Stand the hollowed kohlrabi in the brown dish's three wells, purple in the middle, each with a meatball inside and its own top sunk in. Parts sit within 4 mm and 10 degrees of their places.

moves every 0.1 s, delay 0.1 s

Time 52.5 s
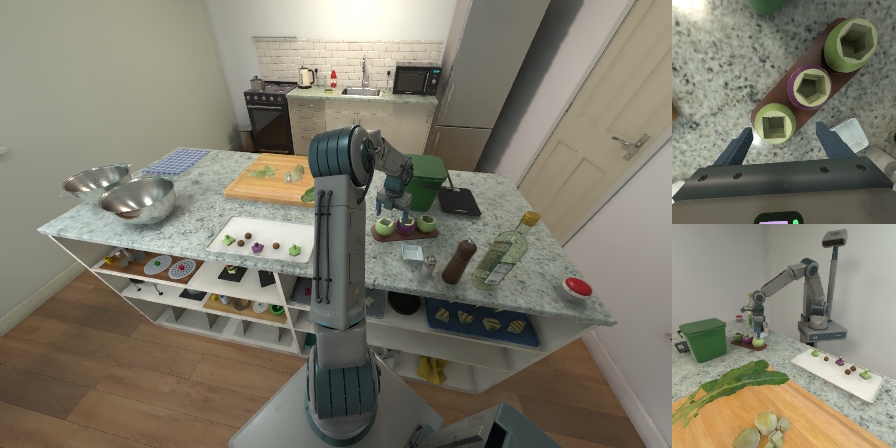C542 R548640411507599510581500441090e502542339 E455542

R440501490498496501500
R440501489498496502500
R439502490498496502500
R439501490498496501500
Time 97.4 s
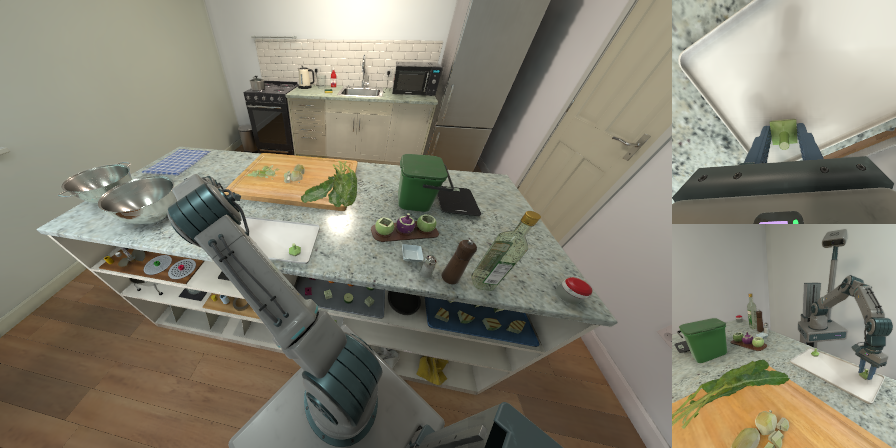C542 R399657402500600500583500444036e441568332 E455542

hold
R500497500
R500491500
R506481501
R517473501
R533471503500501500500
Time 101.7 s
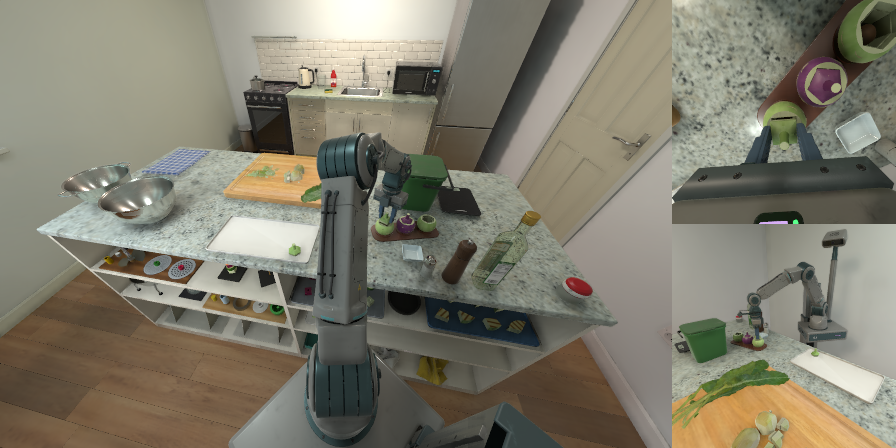C542 R551643415500600500577500436035e508549347 E455542

R500505500
R500504500
hold
hold
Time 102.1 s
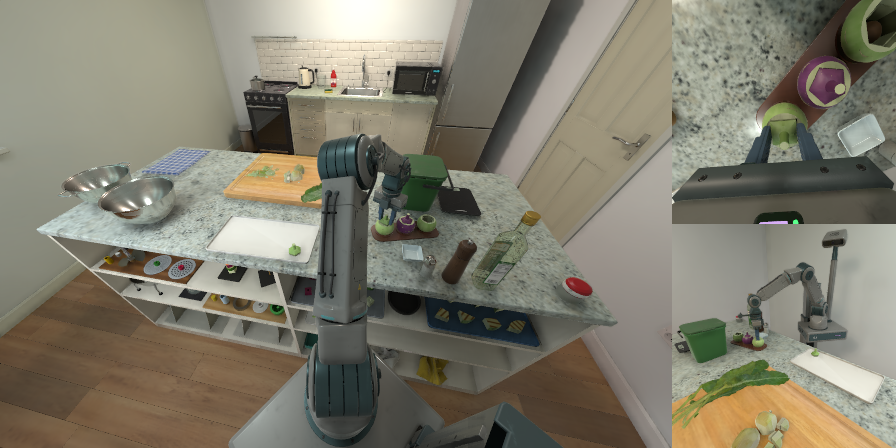C542 R551645415500600500577500436035e508550348 E455542

hold
R500500500500500500520
hold
hold
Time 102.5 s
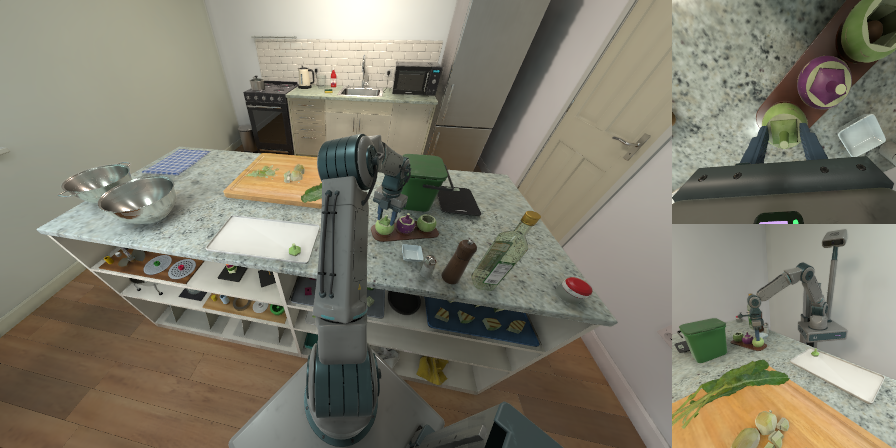C542 R551645415500600500577500436055e508550348 E455542

hold
R500497500
R500491500
R494483498500501500500
R483475494501502499500
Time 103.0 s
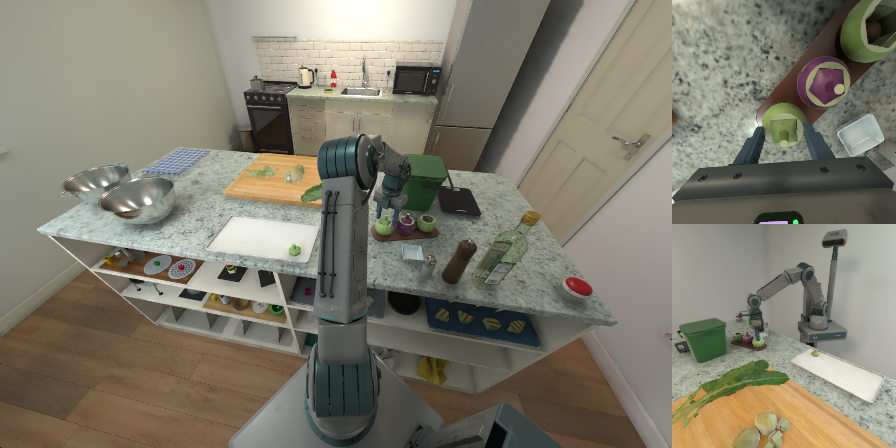C542 R551643415500600500577500436055e507549346 E455542

R468476490502503498500
R454485485502504498500
R446496483502505498500
R443502482502505498500
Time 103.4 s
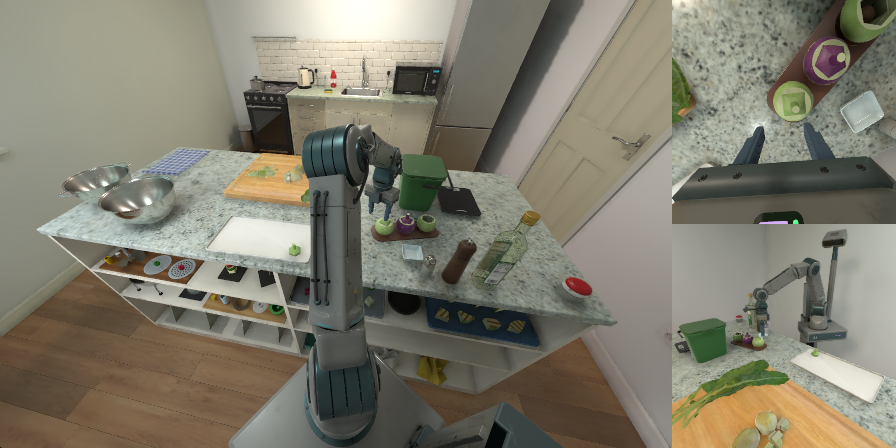C542 R537635411502600503574500433055e498540336 E455542

R442504482502504498500
R442504482502504498500
R443504482502504498500
R443504482502504498500
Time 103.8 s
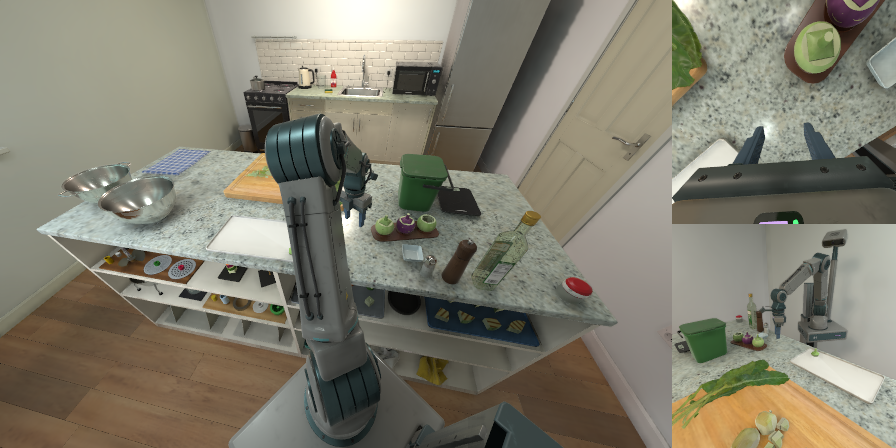C542 R513637403506600506570500428055e487535325 E455542

R443505482502504498500
R443505482502505497500
R443505482502505497500
R442504482502504498500
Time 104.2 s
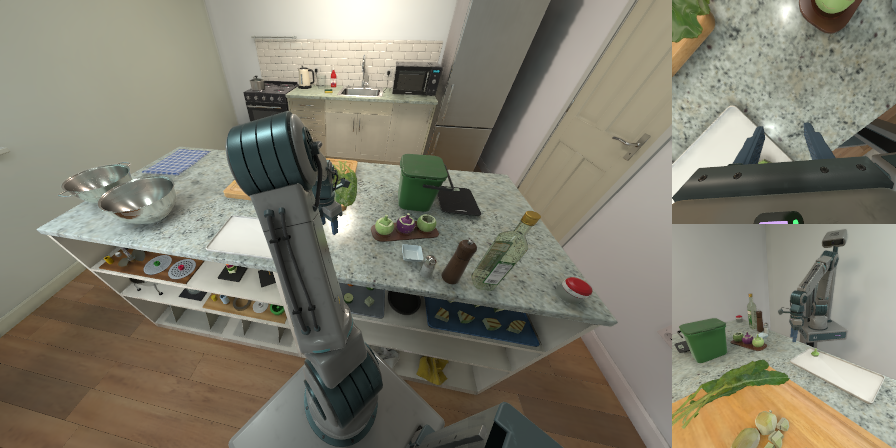C542 R490639396510599508565500424055e478533317 E455542

R446505483502504498500
R452507484502504498500
R463510488501503499500
R478511493501502499500e483506497
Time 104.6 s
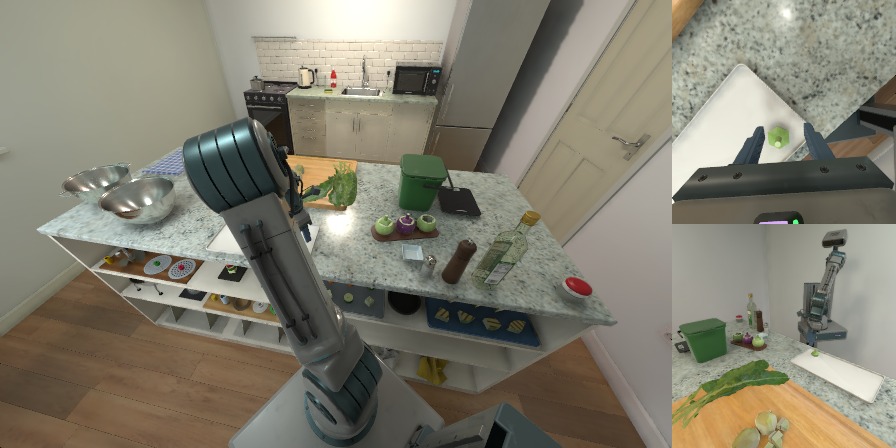C542 R469641389513599510561500420055e470534312 E455542

R491509498
R497505499
hold
R501500500
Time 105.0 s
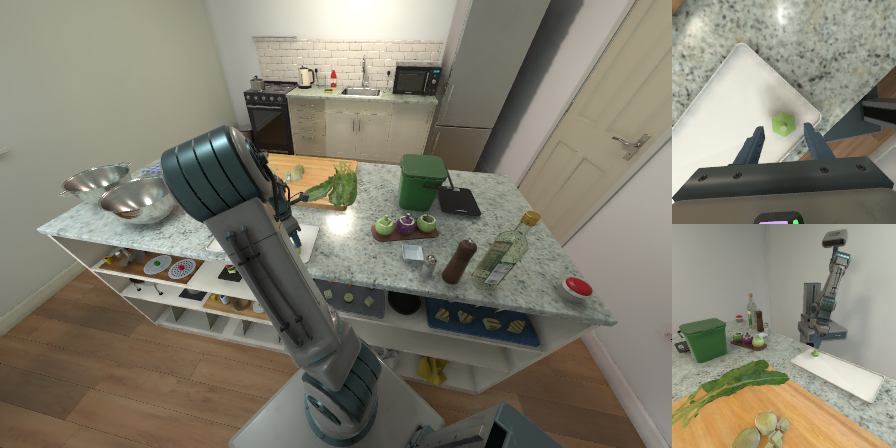C542 R465644388514598511560500420055e467535312 E455542

hold
R500501500500500500495
R500510501
R500521502499499501500
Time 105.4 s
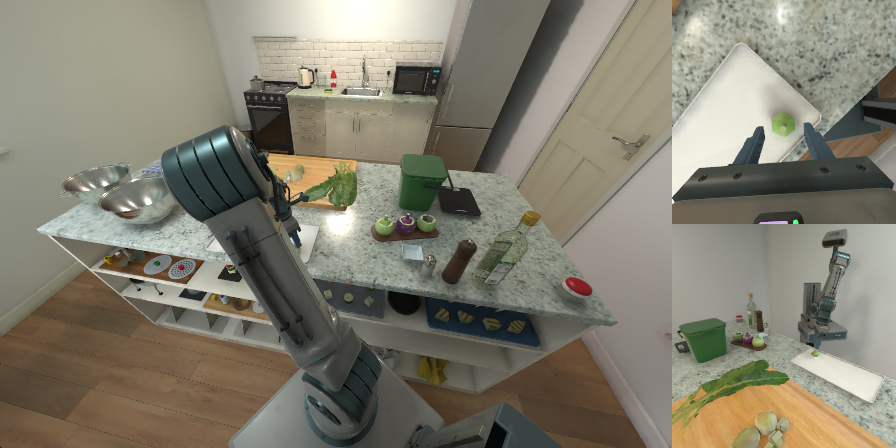C542 R465645388514598511560500420050e466536312 E455542

R500527502
R500526501
R500519500
R500512500
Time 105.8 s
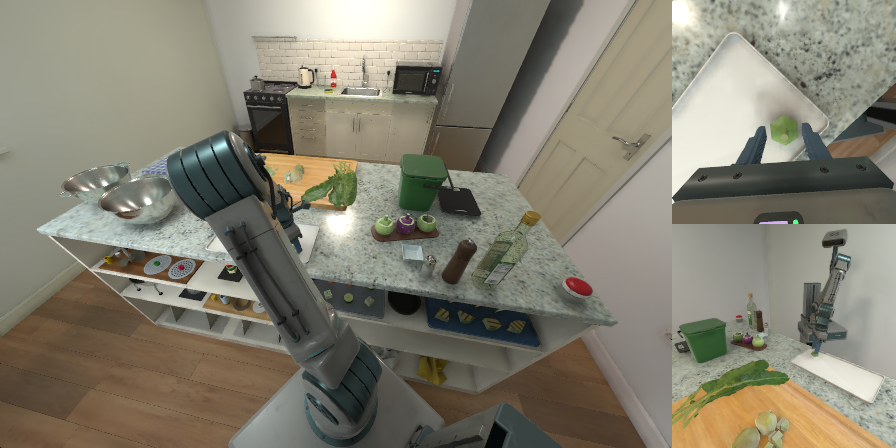C542 R465655389513599510560500420050e463540318 E455542

hold
hold
R500500500
hold
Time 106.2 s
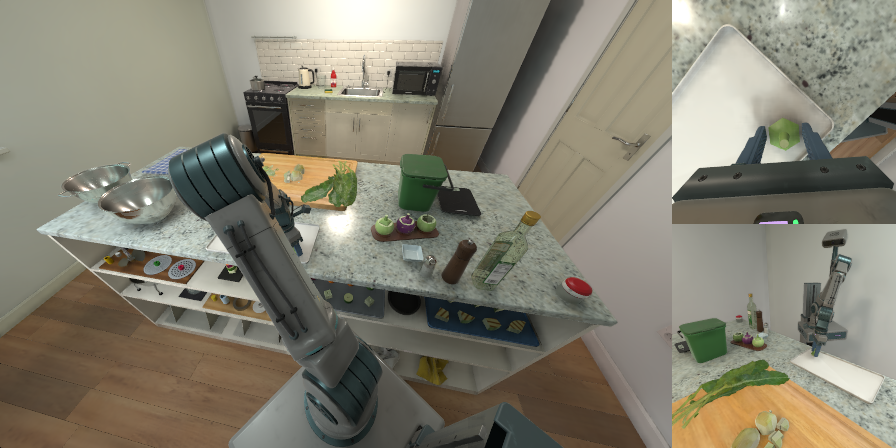C542 R465657389513599510560500420050e463540318 E455542

hold
R500500500500500500497
R500500500500500500496
hold
R500500500500500500497
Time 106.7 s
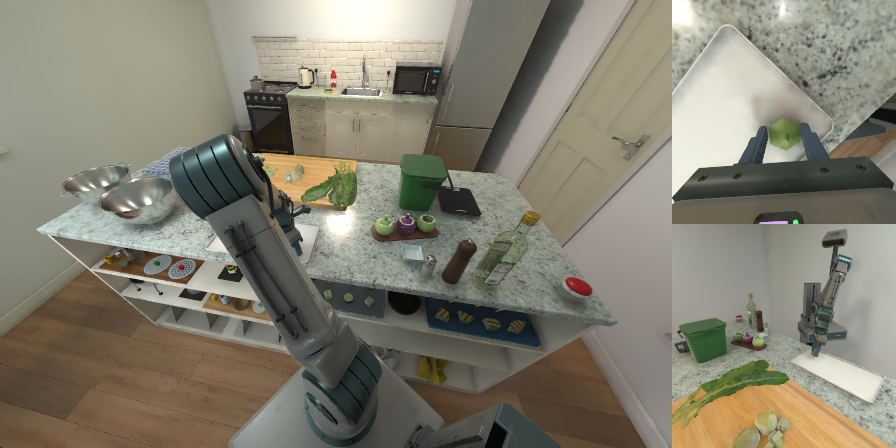C542 R465657389513599510560500420046e463540318 E455542

hold
R500500500500500500497
hold
hold
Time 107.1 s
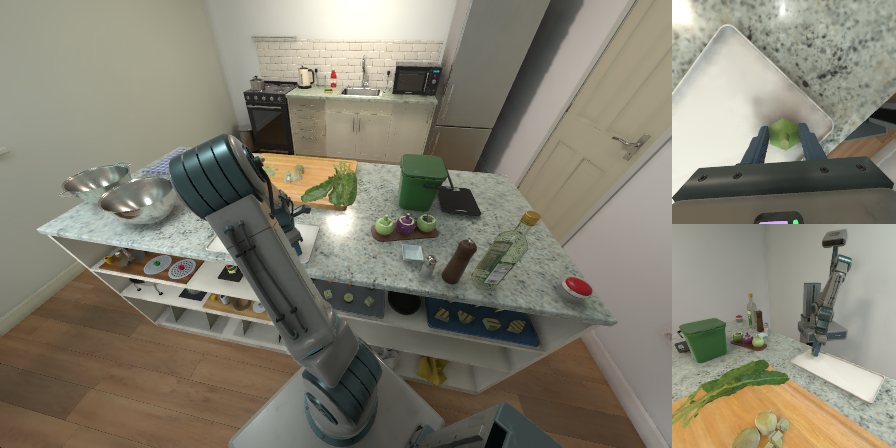C542 R465657389513599510560500420042e463540318 E455542

R500497500
R500491500
R504481500500499500500
R510470500500498500500
R524465501500496500500
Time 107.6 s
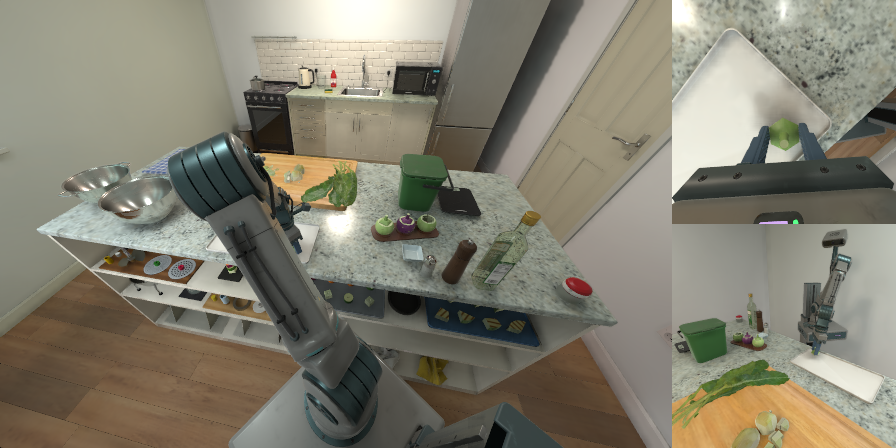C542 R466652389513599510561500421041e466537315 E455542

R540469502500495500500
R554477503500494500500
R559485503500494500500
R560489504500494499500
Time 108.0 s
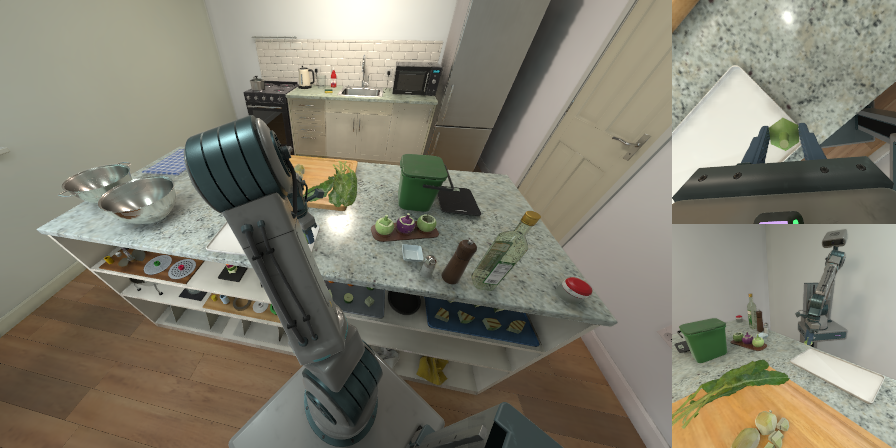C542 R483640390512599511567500426041e479531312 E455542

R560492505500494499500
R560493506500494500500
R560494507500494500500
R560494509500494500500
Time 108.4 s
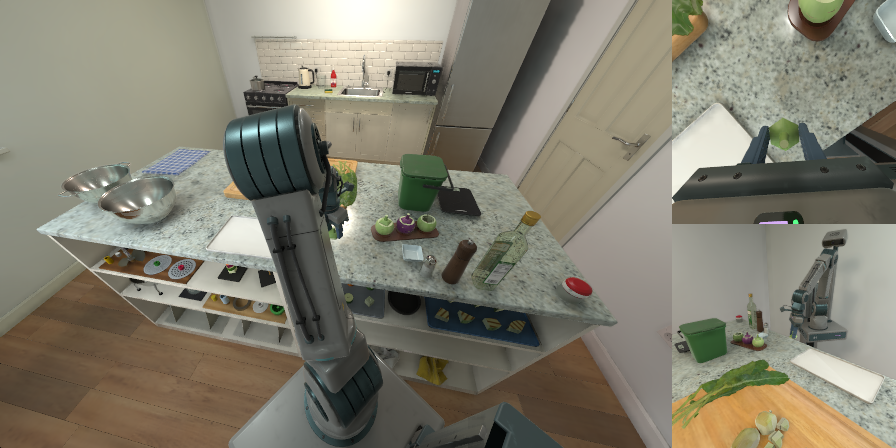C542 R507637391511599513573500432041e488529314 E455542

R559494511500494500500
R559493512500494500500
R559493514500493500500
R558494515500493500500
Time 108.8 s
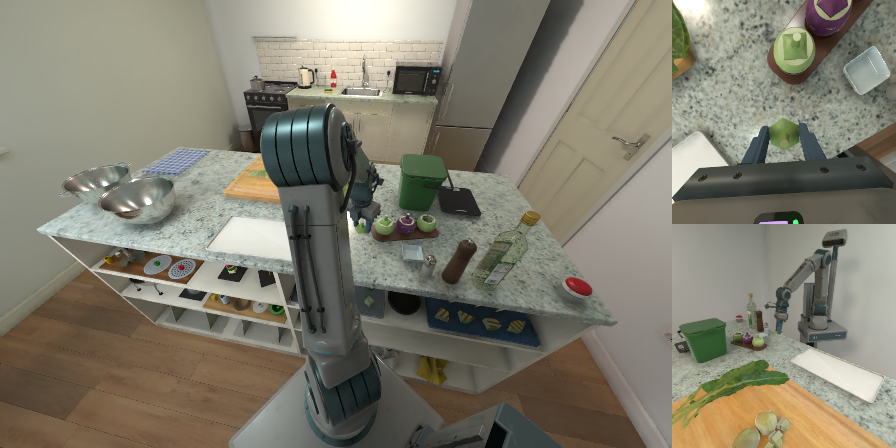C542 R531635396510599513578501438041e497531321 E455542

R558494517500494499500
R557494519500494499500
R556493520500494500500
R556494522500494500500
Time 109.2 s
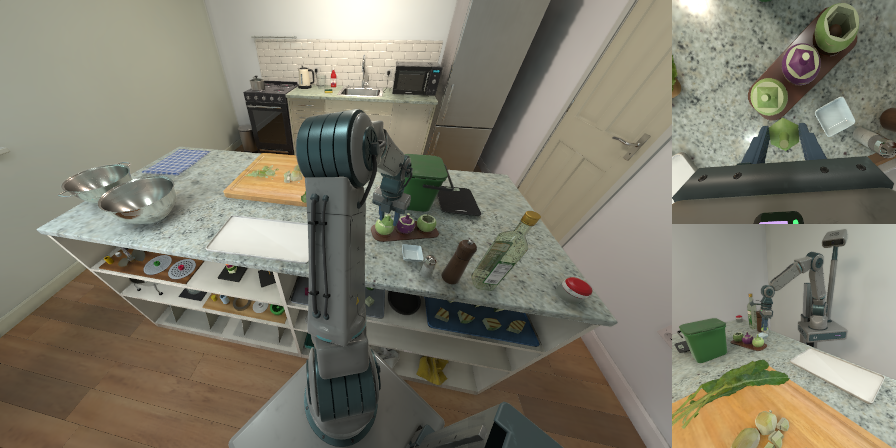C542 R555632403509599514584500445041e507536331 E455542

R556494523500494500500
R555495524500493500500
R554496524500494500500
R551501523501494500500
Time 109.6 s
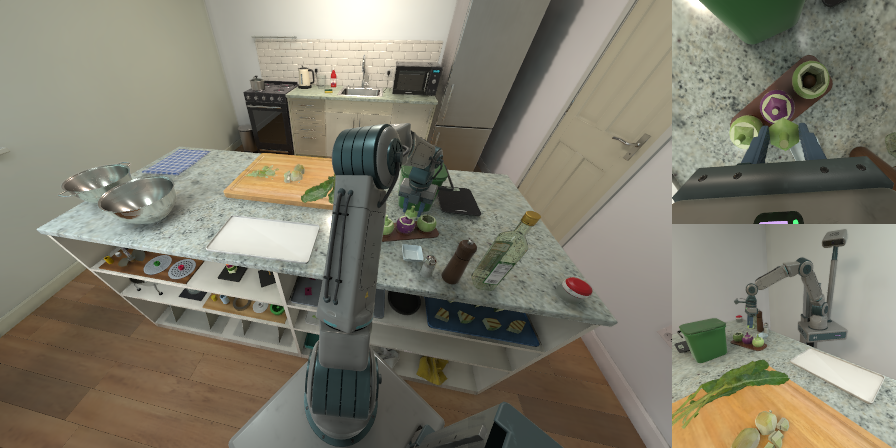C542 R577630412507599514588500453041e521546342 E455542

R544508521501495500500
R531513515501496500500
R516514508500497499500
R504510503
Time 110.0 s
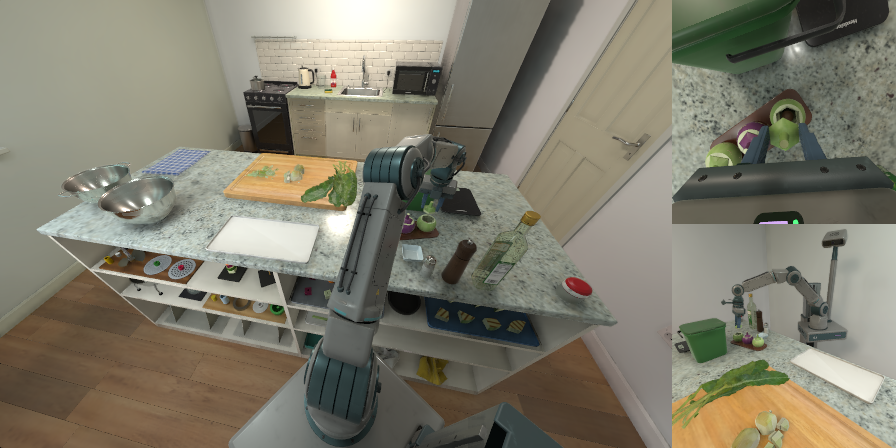C542 R593633420506599515591501459041e531556348 E455542

R500504500
hold
hold
R500500500
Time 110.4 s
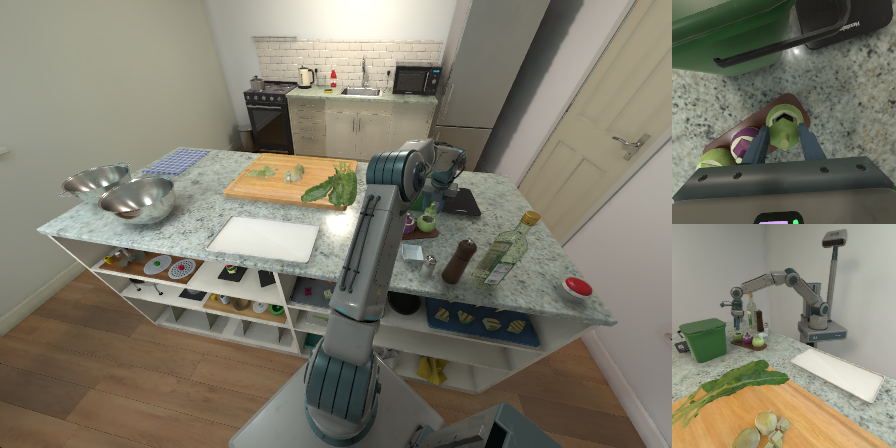C542 R594635420507599515592500460041e531557349 E455542

R500502500
R501511500
R501519500
R501519500
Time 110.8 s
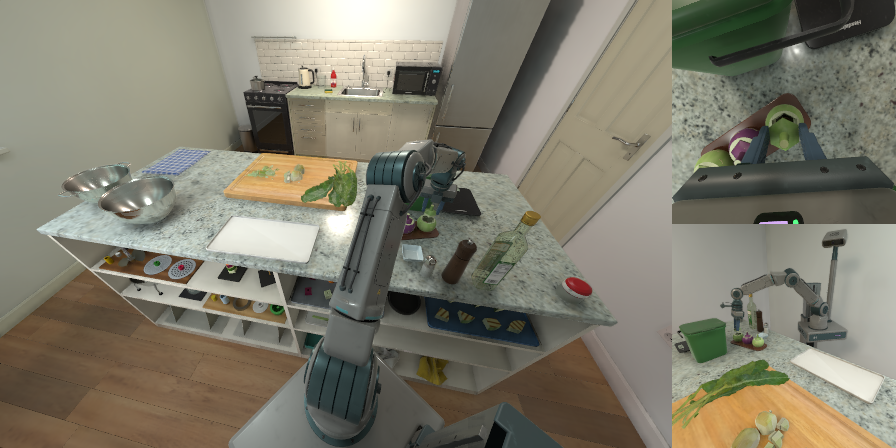C542 R594639420507599515592500460041e532558350 E455542

R500513500
R499507499
R499506499
R500505500
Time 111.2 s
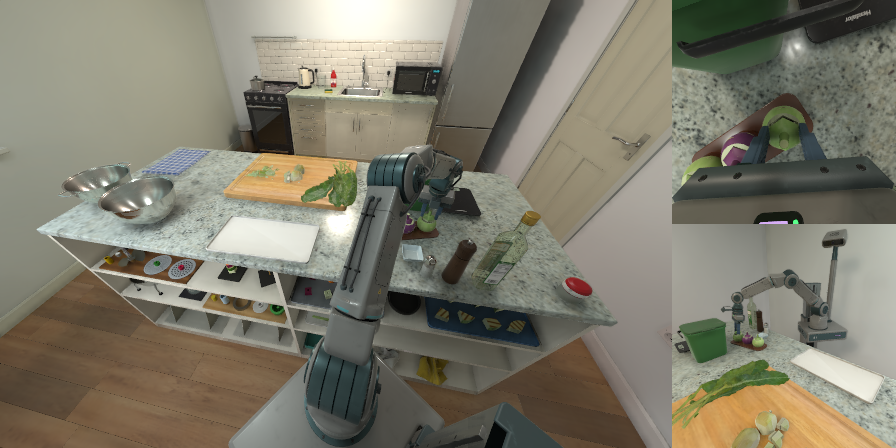C542 R594643420507599515592500460041e532559350 E455542

R500504500
R500502500
hold
hold
R500500500500500500510
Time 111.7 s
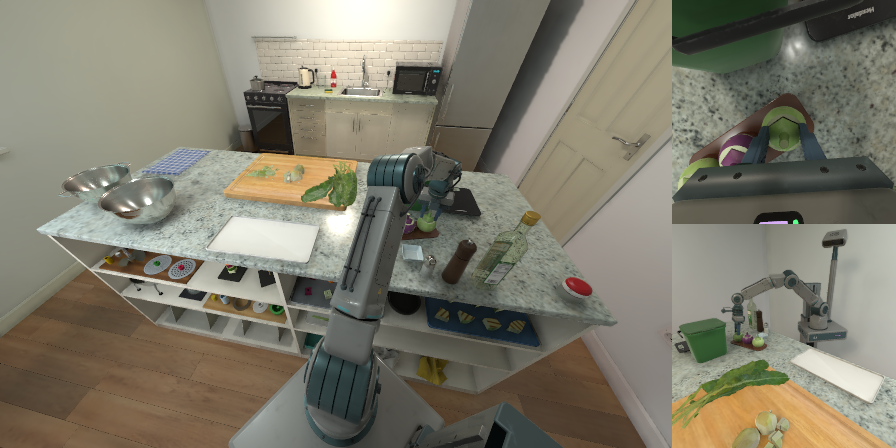C542 R594644420507599515592500460041e532559351 E455542

hold
hold
hold
R500498500
R500491500
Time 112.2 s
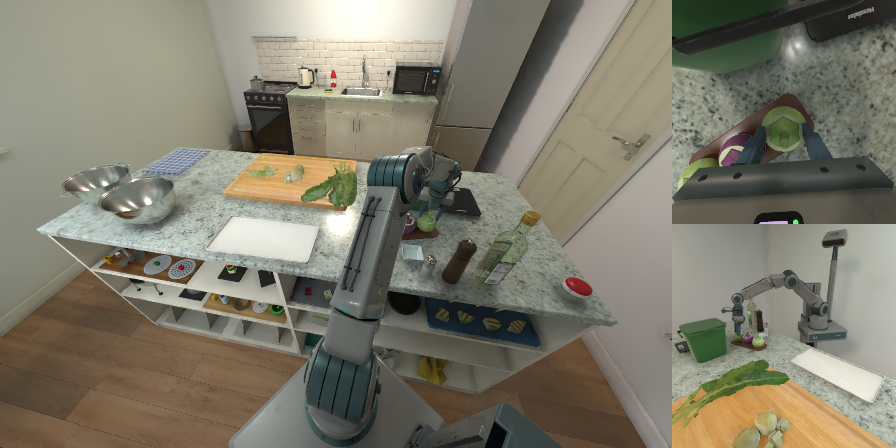C542 R594644420507599515592500460051e532559351 E455542

R500480500
R500464500
R499450500
R499442499
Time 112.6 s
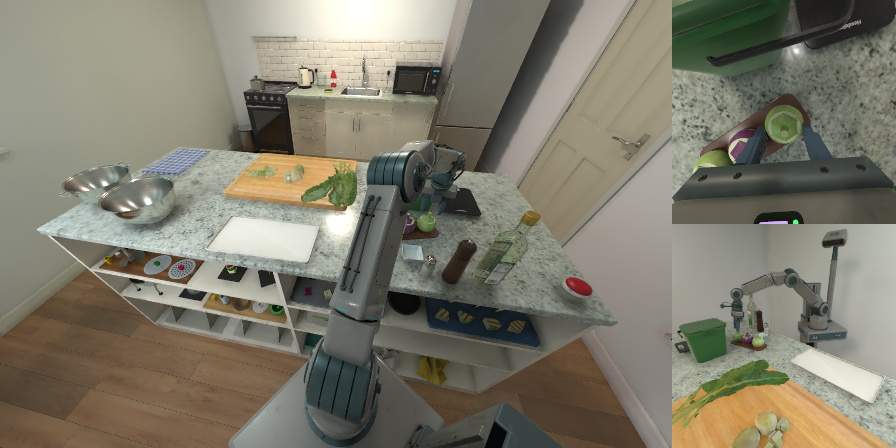C542 R594631420507599515592500460051e532556348 E455542

R500444499
R500456499
R500471500
R499486500
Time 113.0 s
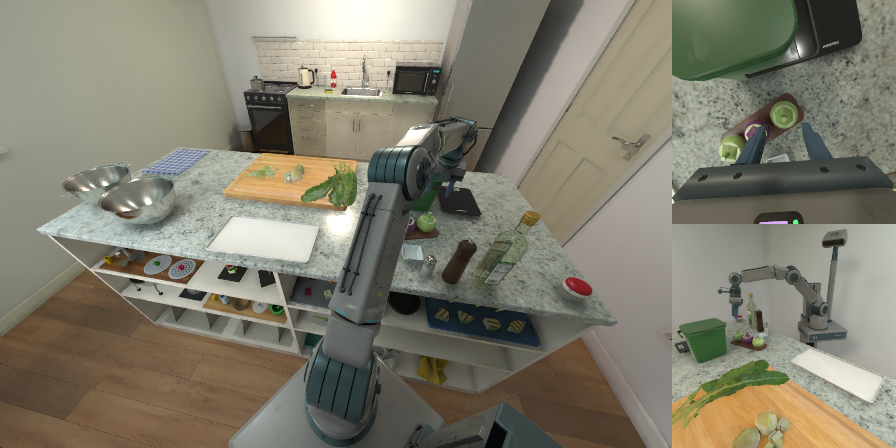C542 R594613420507599515592500460051e532553345 E455542

hold
R500500500
hold
hold
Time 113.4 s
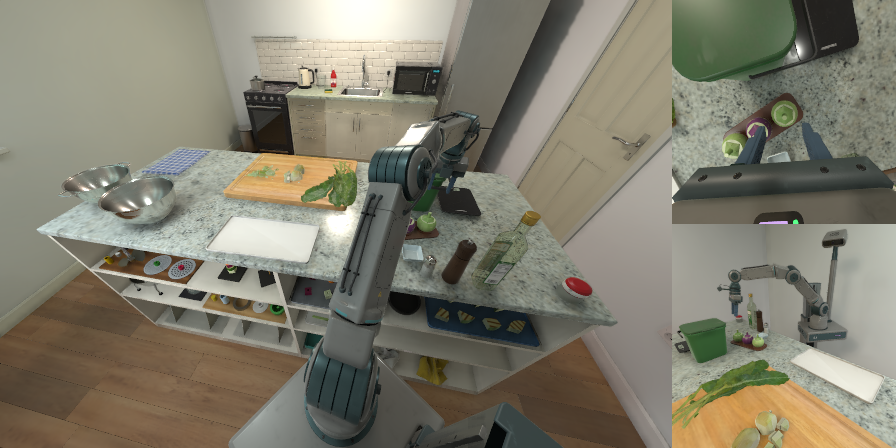C542 R594612420507599515592500460051e532553345 E455542

hold
hold
hold
hold
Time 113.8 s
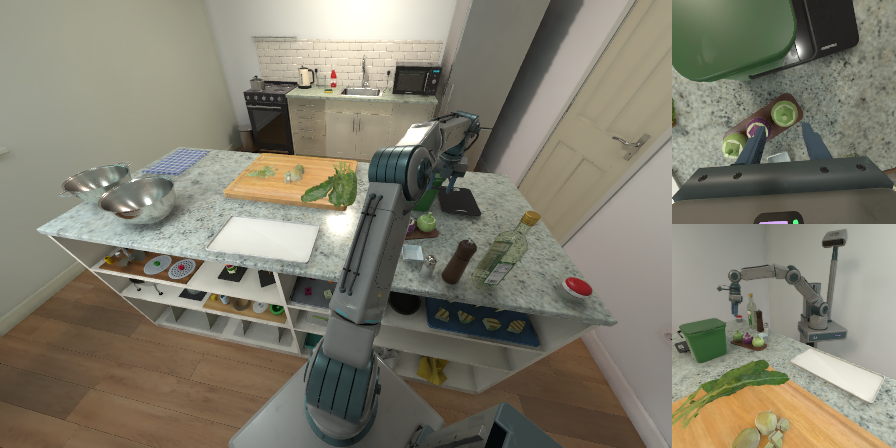C542 R594612420507599515592500460051e532553345 E455542

hold
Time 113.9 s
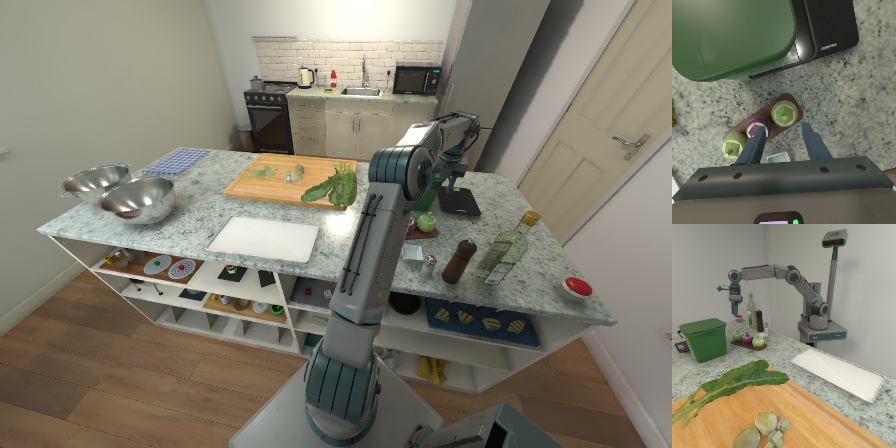C542 R594612420507599515592500460051e532553345 E455542

R500500500
done
